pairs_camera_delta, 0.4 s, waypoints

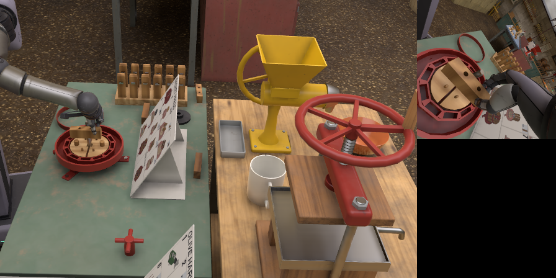R -404 -36 1758, -1 79 61, -2 -61 79, 21, tips 13 23 104, 20 57 105, 6 56 105, -8 36 48. Base. Camera 1225, 6 -79 -60

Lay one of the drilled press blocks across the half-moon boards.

position x=-4 y=+38 z=+28 rotation rx=-0.3 ry=+0.0 rz=-0.1 grip=-15 thumb thumb_x=+1 thumb_y=+18 thumb_z=-5 index index_x=-1 index_y=-8 index_z=-3 middle middle_x=-1 middle_y=-10 middle_z=-4 ring ring_x=+0 ring_y=-1 ring_z=+1 | base forward=+0 left=+0 turn_left=+0.0
